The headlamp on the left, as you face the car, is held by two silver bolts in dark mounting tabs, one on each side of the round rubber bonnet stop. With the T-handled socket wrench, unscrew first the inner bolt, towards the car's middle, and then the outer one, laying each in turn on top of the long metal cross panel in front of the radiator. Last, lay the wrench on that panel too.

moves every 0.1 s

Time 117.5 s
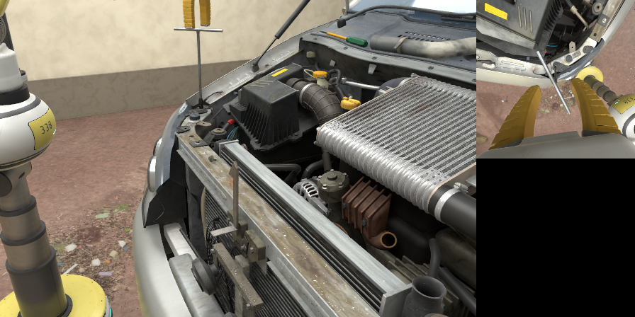C525 R468542587500600499442499419064e364456554

R500500500500557499500
R500500500501557500500
R500500500501557500500
R500500500500557500500
R500500500500556500500
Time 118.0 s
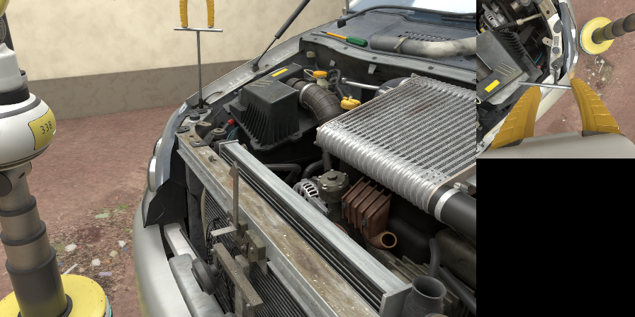C525 R468542587500600500400500508064e364456554

R500500500500557500500
R500500500500557500500
R500502500500556500500
R500511500500542499500
R500520500500525499460
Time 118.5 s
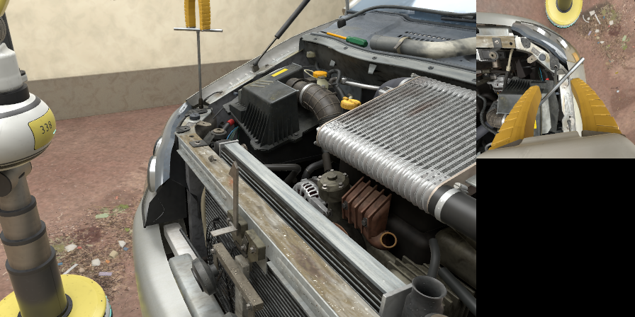C525 R468545587501600500444500583064e364456554

R500516500500490500460
R500506500500460501460
R500500500500445500500
R500499500500442500500
R500499500500442500461
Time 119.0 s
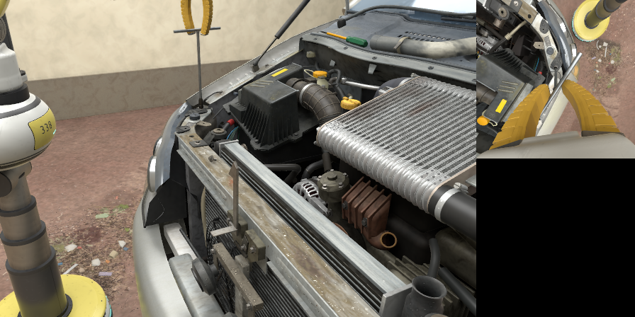C525 R468547587500600500402500521017e365457554

R500500500500442500500
R500500500500441500500
R499500500500442500500
R500499500500442500500
R500499500500441500500
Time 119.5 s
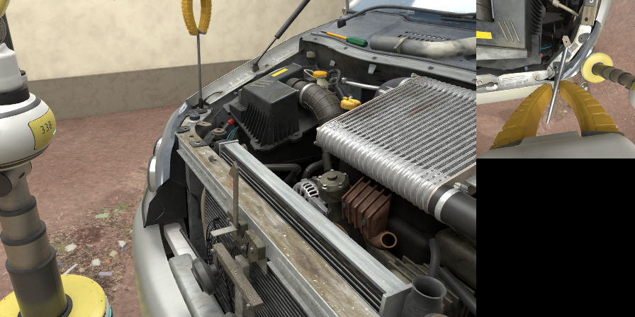C525 R468547587500600500433500426013e365457554

R500500500499441500500
R500500500499442500500
R500500500500441500500
R500500500500442500500
R500500500500442500500
